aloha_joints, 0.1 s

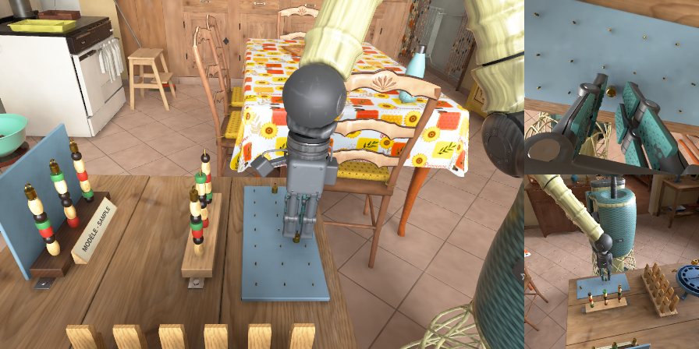R joints 159 24 22 137 -49 -42 64, 495 -169 44, 0 0 -100, -16 -99 0, 22. Torso joints 466. Camera 613 266 427, -10 -84 -54, -100 9 4
[2.767, 0.425, 0.385, 2.389, -0.848, -0.724, 1.112, 0.20, 0.466]

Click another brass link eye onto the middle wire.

[2.748, 0.408, 0.371, 2.396, -0.865, -0.688, 1.124, 0.20, 0.466]
